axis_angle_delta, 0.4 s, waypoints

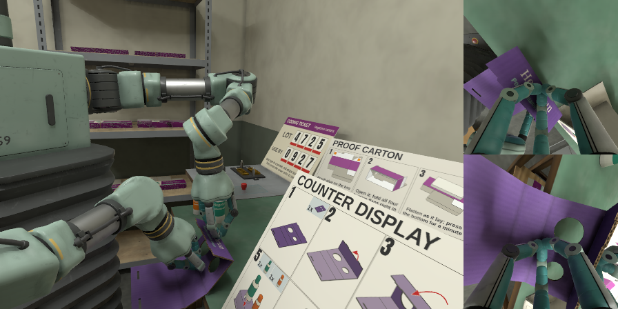R 361 199 21, 10 58 -81, 69 55 48, 0, tips 0 -4 145, 8 5 146, -6 6 144. L 390 246 89, 8 11 -99, 63 76 14, 0, tips 0 8 146, 7 -2 144, -7 -2 145. Base. Camera 729 -273 413, -50 84 -22, 86 52 3

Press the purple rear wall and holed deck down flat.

right position: 1.0 1.1 -0.2; rotation: 0.52 -0.85 0.06 0.1; thumb: 0.0 0.7 -0.4; index: -0.7 -0.4 -0.5; middle: 0.5 -0.6 -0.3
left position: 0.1 0.0 -1.5; rotation: -0.78 0.63 -0.01 19.4; thumb: 0.0 -0.4 -0.1; index: -0.6 0.2 -0.3; middle: 0.6 0.1 -0.3
base: 0.0 0.0 0.0
